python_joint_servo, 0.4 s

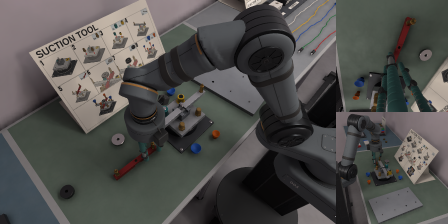R joints 68 -24 24 103 -17 62 -118, 373 -395 32, 0 0 -100, 84 -55 0, 42. Torso joints 674. Camera 550 -136 675, -41 -41 -82, -71 70 0
arm.servo_j([1.195, -0.420, 0.419, 1.795, -0.293, 1.087, -2.062])
arm.gripper.move(0.042)
torso.move(0.674)

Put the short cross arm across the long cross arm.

arm.servo_j([1.214, -0.442, 0.441, 1.820, -0.274, 1.027, -2.040])
